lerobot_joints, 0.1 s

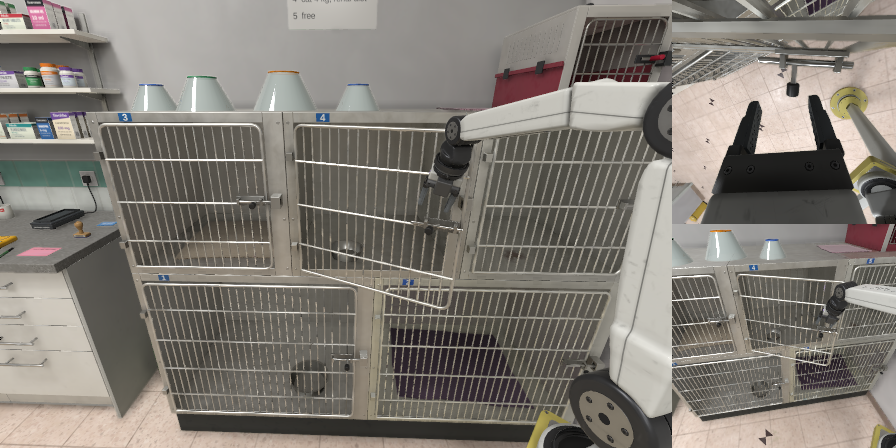R joints 30 1 100 -2 54 35, 500 -235 1267, 35 -24 -91, -86 -46 -21, 51. Camera 176 415 1485, 66 -65 -37, -70 -71 0
{"j1.pos": 30.4, "j2.pos": 0.8, "j3.pos": 100.3, "j4.pos": -2.0, "j5.pos": 54.0, "j6.pos": 34.8, "grip.pos": 75}

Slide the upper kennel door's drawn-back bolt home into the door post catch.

{"j1.pos": 29.1, "j2.pos": 2.2, "j3.pos": 106.6, "j4.pos": -5.8, "j5.pos": 46.3, "j6.pos": 44.6, "grip.pos": 75}
